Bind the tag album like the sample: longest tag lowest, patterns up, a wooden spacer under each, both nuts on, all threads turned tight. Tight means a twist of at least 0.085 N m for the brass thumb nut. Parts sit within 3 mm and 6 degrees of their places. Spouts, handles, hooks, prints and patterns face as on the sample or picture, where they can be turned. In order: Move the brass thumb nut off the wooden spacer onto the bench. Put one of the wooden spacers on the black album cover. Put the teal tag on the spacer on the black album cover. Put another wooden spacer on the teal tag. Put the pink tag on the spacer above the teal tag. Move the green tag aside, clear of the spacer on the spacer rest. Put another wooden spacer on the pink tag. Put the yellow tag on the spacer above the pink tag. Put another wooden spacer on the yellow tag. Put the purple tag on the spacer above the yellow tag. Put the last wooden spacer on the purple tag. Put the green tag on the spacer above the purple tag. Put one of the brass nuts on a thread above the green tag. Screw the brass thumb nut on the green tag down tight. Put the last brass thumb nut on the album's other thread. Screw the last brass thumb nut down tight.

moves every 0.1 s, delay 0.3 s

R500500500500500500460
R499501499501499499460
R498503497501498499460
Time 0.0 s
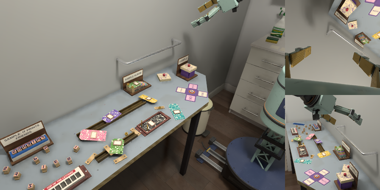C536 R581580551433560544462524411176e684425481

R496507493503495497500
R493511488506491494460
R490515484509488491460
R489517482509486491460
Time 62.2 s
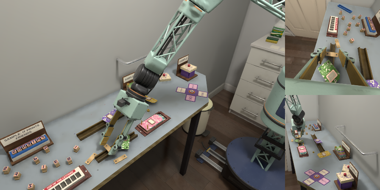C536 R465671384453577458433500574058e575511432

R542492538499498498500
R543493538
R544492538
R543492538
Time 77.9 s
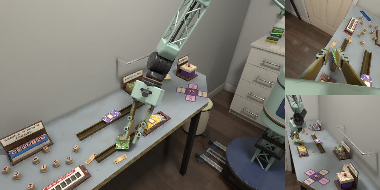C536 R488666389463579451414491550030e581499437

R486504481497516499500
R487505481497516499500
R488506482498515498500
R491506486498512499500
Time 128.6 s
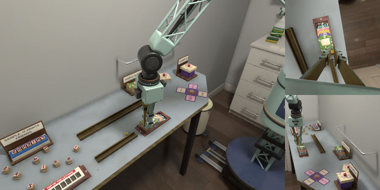C536 R507668415500600500537500407014e584495430

R500500500500500500510
R500500500500500500507
hold
hold
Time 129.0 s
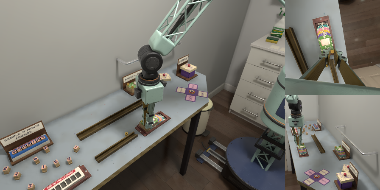C536 R507668415500600500537500407014e584495430

R500501500500495500500
R499501500500479500500
R499501500500465500500
R500500500500459500500
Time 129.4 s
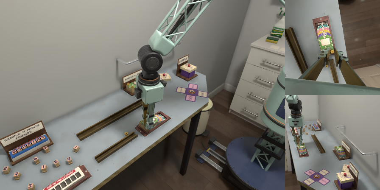C536 R507668415500600500539500408022e584495430

R500500500500458500500
R500500500500459500500
R500500500500459500500
R500500500500458500500
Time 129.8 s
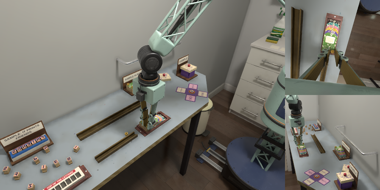C536 R507668415500600500582500443022e584496430

R500500500500458500500
R500500500500459500500
R500500500500459500500
R500500500500459500500
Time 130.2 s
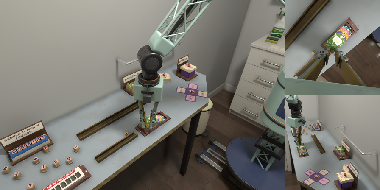C536 R507668415500600500600500501022e584496430

R500500500500458500500
R500500500500458500500
R500500500500459500500
R500500500500459500500
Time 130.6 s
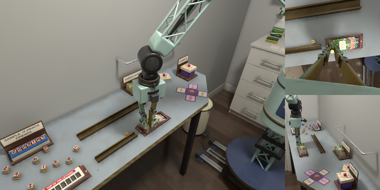C536 R507668415500600500582500558022e584495430

R500500500500459500500
R500500500500459500500
R500500500500459500500
R500500500500458500500
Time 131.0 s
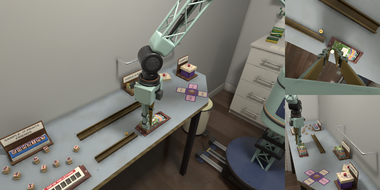C536 R507668415500600500534500594022e584495430

R500500500500458500500
R500500500500459500500
R500500500500459500500
R500500500500459500500
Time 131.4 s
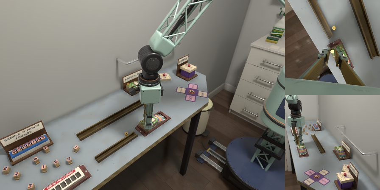C536 R507668415500600500480500598022e584495430

R500500500500459500500
R500500500500458500500
R500500500500458500500
R501500500500459500500
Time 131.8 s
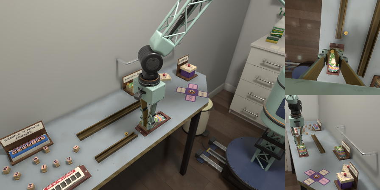C536 R507668415500600500423500564022e584495430

R501500500500459500500
R500500500500458500500
R500500500500458500500
R500500500500459500500
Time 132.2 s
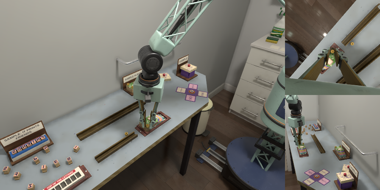C536 R507668415500600500400500508022e584495430

R500500500500459500500
R500500500500459500500
R500500500500459500500
R500500500500458500500
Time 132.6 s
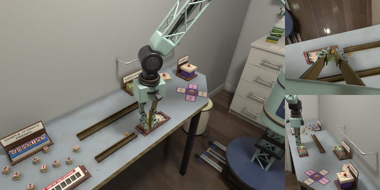C536 R507668415500600500414500449022e584495430

R500500500500458500500
R500500500500459500500
R500500500500467500500
R500500500500482500500
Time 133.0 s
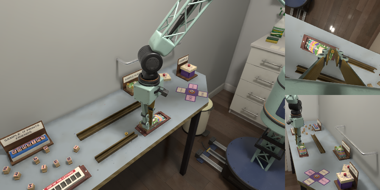C536 R507668415500600500459500409022e584495430

hold
hold
R500500500500501500488
hold
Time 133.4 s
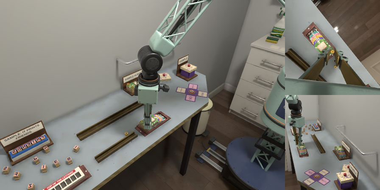C536 R507668415500600500490500401022e584495430

hold
hold
hold
hold
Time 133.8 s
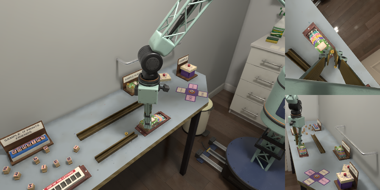C536 R507668415500600500489500401016e584495430

R500500500500508500500
R500500500500524500500
R500500500500536500500
R500500500500541500500
R500500500500541500500
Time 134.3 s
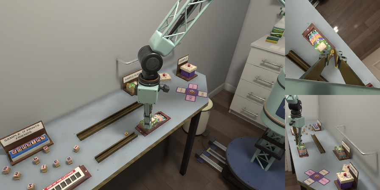C536 R507668415500600500474500404015e584495430

R500500500500542500500
R500500500500542500500
R500500500500542500500
R500500500500541500500
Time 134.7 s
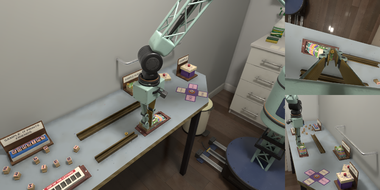C536 R507668415500600500423500436015e584495430

R500500500500541500500
R500500500500541500500
R500500500500542500500
R500500500500542500500
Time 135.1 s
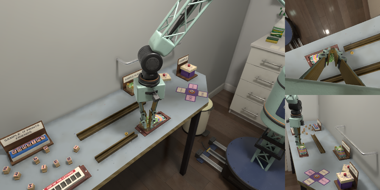C536 R507668415500600500400500492015e584495430

R500500500500542500500
R500500500500541500500
R500500500500541500500
R500500500500542500500
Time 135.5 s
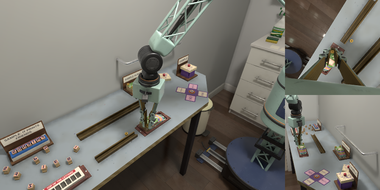C536 R507668415500600500414500551015e584495430

R500500500500542500500
R500500500500542500500
R500500500500542500500
R500500500500541500500
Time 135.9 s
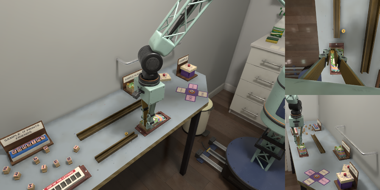C536 R507668415500600500452500588015e584495430

R501500499500541500500
R501500499500542500500
R500500500500542500500
R500500500500541499500
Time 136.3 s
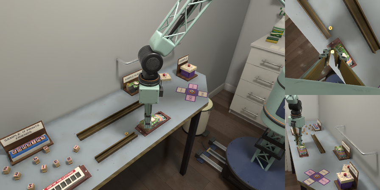C536 R507668415500600500518500598015e584495430

R500500500499541499500
R500500500499542500500
R500500500500542500500
R500500500500541500500
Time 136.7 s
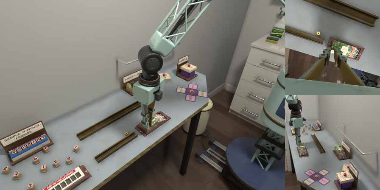C536 R507668415500600500572500570015e584496430

R500500500500541500500
R500500500500542500500
R500500500500542500500
R500500500500541500500
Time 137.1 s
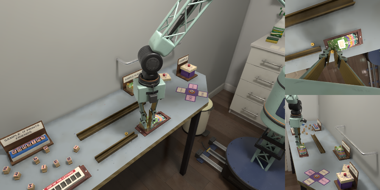C536 R507668415500600500599500516015e584495430

R500500500500541500500
R500500500500542500500
R500500500500542500500
R500500500500541500500
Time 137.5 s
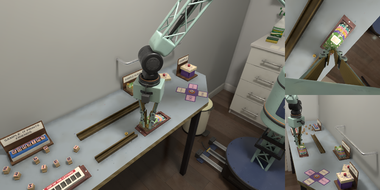C536 R507668415500600500593500463015e584495430

R500500500500541500500
R500500500500531500500
R500500500500515500500
hold
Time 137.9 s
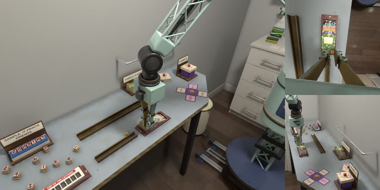C536 R507668415500600500548500412015e584495430

hold
R500500500500500500510
R500500500500500500506
hold
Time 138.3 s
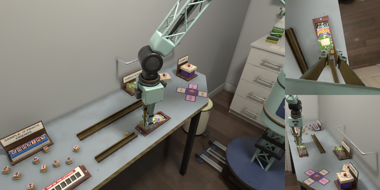C536 R507668415500600500536500407015e584495430

hold
R500500500500496500500
R500500500500481500500
R500500500500466500500
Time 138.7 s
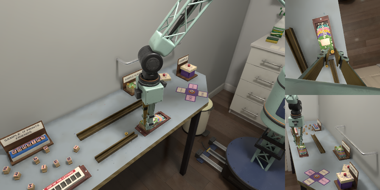C536 R507668415500600500536500407021e584495430

R500500500500459500500
R500500500500458500500
R500500500500459500500
R500500500500458500500
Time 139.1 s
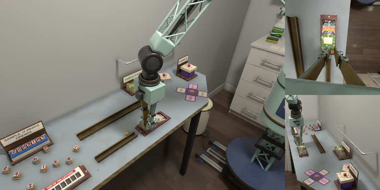C536 R507668415500600500565500424022e584495430

R500500500500458500500
R500500500500459500500
R500500500500459500500
R500500500500458500500
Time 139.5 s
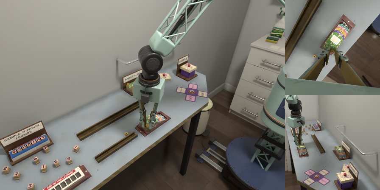C536 R507668415500600500599500483022e584495430

R500500500500458500500
R500500500500459500500
R500500500500459500500
R500500500500458500500
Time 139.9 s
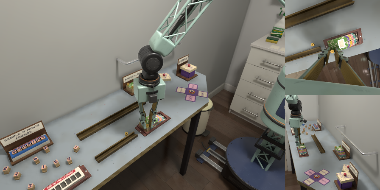C536 R507668415500600500590500543022e584495430

R500500500500459500500
R500500500500459500500
R500500500500458500500
R500500500500458500500
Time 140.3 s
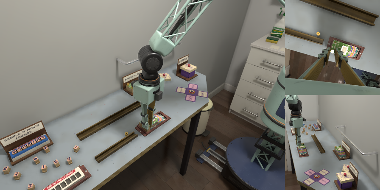C536 R507668415500600500550500587022e584495430

R500500500500459500500
R500500500501459500500
R500500500501458500500
R500500499500458500500
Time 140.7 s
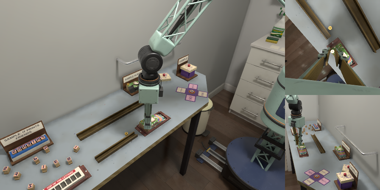C536 R507668415500600499498501600022e584495430

R500500500500459500500
R500500500500459500500
R500500500500459500500
R500500500500459500500
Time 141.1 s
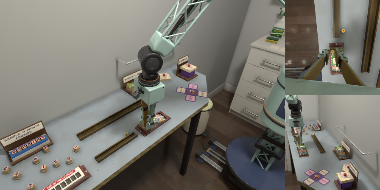C536 R507668415500600500435500576022e584495430

R500500500500458500500
R500500500500458500500
R500500500500459500500
R500500500500459500500
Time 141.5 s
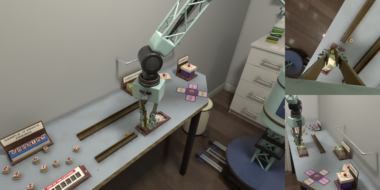C536 R507669415500600500405500532022e584495430

R500500500500459500500
R500500500500458500500
R500500500500458500500
R500500500500459500500
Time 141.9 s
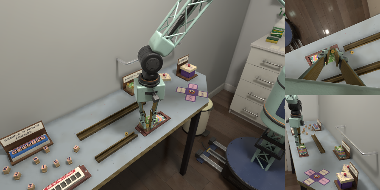C536 R507669415500600500407500465022e584495430

R500500500500459500500
R500500500500458500500
R500500500500458500500
R500500500500465500500
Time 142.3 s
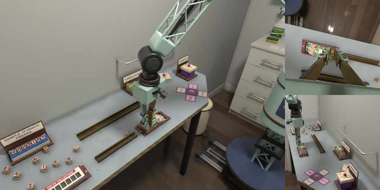C536 R507669415500600500444500417022e584495430

R500500500500481500500
hold
hold
R500500500500501500488
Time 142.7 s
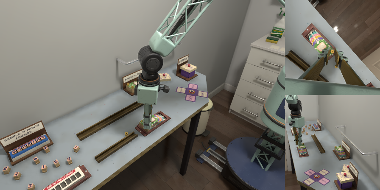C536 R507669415500600500489500401022e584495430

hold
hold
hold
hold
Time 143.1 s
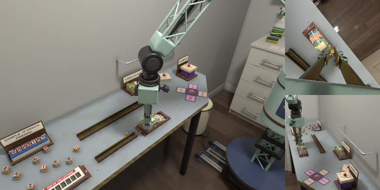C536 R507669415500600500489500401021e584495430

hold
R500500500500506500500
R500500500500522500500
R500500500500535500500
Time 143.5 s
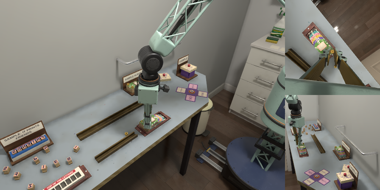C536 R507669415500600500489500401015e584495430

R500500500500541500500
R500500500500542500500
R500500500500542500500
R500500500500541500500
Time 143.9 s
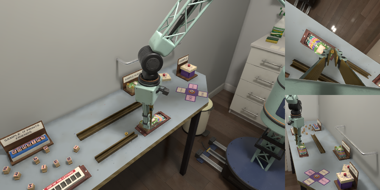C536 R507669415500600500448500415015e584495430

R500500500500541500500
R500500500500541500500
R501500500500541500500
R501500500500542500500
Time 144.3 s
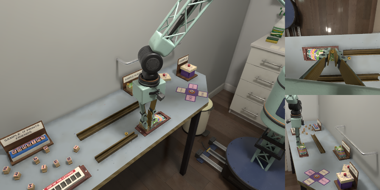C536 R507669415500600500408500460015e584495430

R500500500500542500500
R500500500500542500500
R500500500500542500500
R500500500500541500500
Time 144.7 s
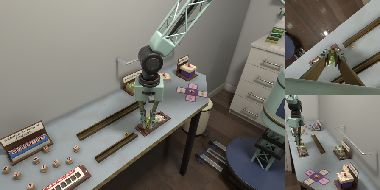C536 R507669415500600500402500520015e584495430

R500500500500541500500
R500500500500541500500
R500500500500542500500
R500500500500542500500
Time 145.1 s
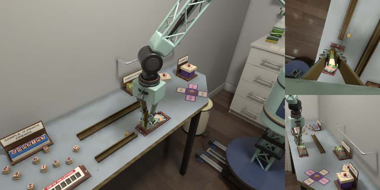C536 R507669415500600500431500573015e584496430

R500500500500542500500
R500500500500541500500
R500500500500541500500
R500500500500542500500
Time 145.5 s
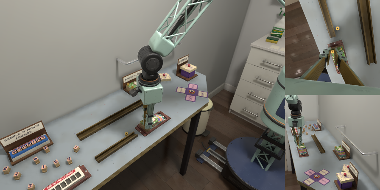C536 R507669415500600500479500598015e584496430

R500500500500542500500
R500500500500542500500
R500500499500541500500
R500500499500541500500
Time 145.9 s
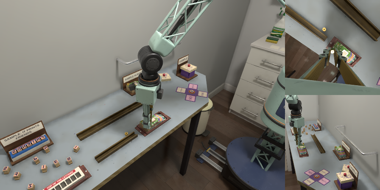C536 R507669415500600500546500589015e584496430

R500500500500542500500
R500500500500542500500
R500500500500541500500
R500500500500541500500
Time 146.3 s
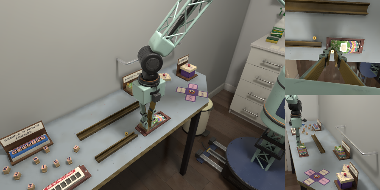C536 R507669415500600500585500553015e584496430

R500500500500542500500
R500500500500542500500
R500500500500542500500
R500500500500541500500
